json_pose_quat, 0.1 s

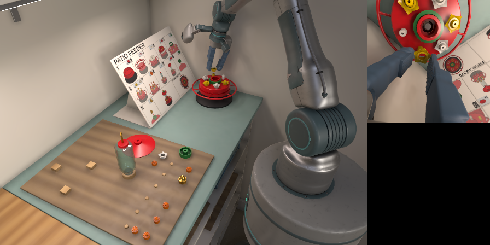R 513 -405 133, 17 3 -98, 79 59 16, 29. Base. Camera 64 645 694, 39 -69 -61, -88 -48 -1
{"arm": {"position": [0.513, -0.405, 0.133], "rotation": [0.072, 0.448, 0.890, 0.052], "gripper": 0.029}, "base": [0.000, 0.000, 0.000]}

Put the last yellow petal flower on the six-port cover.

{"arm": {"position": [0.514, -0.412, 0.130], "rotation": [0.074, 0.452, 0.888, 0.048], "gripper": 0.027}}
